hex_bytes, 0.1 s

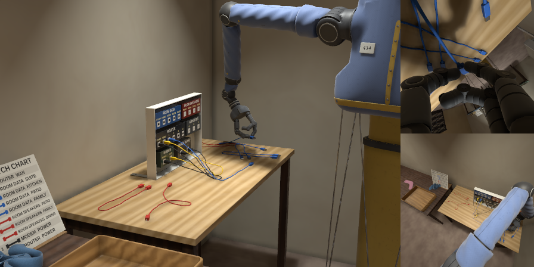R 281 639 2641, 47 77 -42, 88 -43 19, 0, tips 0 -24 168, 15 2 172, -15 -25 119. Base. Camera 1573, 0 23 97, 100 0 0

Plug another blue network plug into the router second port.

73778E7F68B076790AFFF800800800800800800800800800800800800
